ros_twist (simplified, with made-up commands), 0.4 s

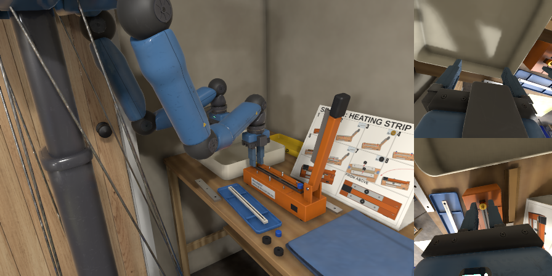R 505 -60 869, -1 0 -100, 100 -6 -1, 25. L 478 134 913, 0 0 -100, 0 -100 0, 94. Base. Camera -167 -843 1347, 48 81 -34, 84 -53 -8

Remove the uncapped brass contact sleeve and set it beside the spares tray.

right_twist: {linear: {x: 0.000, y: 0.000, z: -0.012}, angular: {x: 0.00, y: 0.00, z: 0.00}}
right_gripper: {position: 0.025}
left_twist: {linear: {x: 0.000, y: 0.000, z: 0.000}, angular: {x: 0.00, y: 0.00, z: 0.00}}
left_gripper: {position: 0.094}
cmd_vel: {linear: {x: 0.000, y: 0.000}, angular: {z: 0.000}}
